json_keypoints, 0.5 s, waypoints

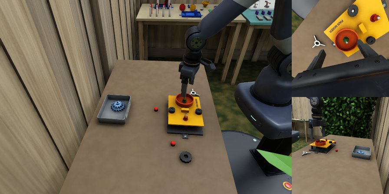R 404 -76 112, 0 0 -100, 60 80 0, 92. Base. Camera 671 557 617, -10 -76 -64, -99 14 -2
{"arm": {"points": [404.6, -76.3, 231.6, 370.8, -121.2, 111.6, 438.1, -31.2, 111.6]}, "base": [0.0, 0.0, 0.000]}

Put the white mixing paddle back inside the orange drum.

{"arm": {"points": [349.2, -147.5, 197.6, 353.7, -175.3, 77.7, 344.8, -120.7, 77.4]}, "base": [-0.1, -0.1, 0.000]}
